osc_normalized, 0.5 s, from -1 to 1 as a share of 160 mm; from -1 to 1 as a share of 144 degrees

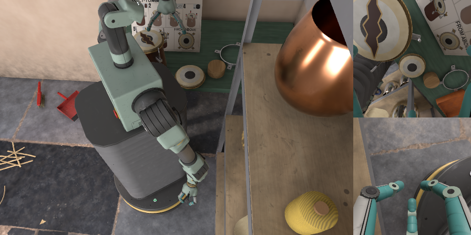R 88 -314 333, -34 -25 -91, -28 95 -15, 36, tips 0 -26 146, 22 13 147, -22 13 147. L 347 323 1048, -1 0 -100, 62 78 -1, 142, tips 0 102 133, 88 -51 134, -88 -51 134. Base. Camera -75 -626 1839, 22 48 -85, 88 -47 -4

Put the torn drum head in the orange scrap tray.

[-0.003, 0.000, 0.003, 0.000, 0.000, 0.000, 0.50, 0.000, 0.000, 0.000, 0.000, 0.000, 0.000, 0.000, 0.000, 0.000, -0.005, -0.006, 0.003, 0.000, 0.000, 0.000, -1.00, 0.000, 0.000, 0.000, 0.000, 0.000, 0.000, 0.000, 0.000, 0.000, -0.236, -0.089, 0.070]
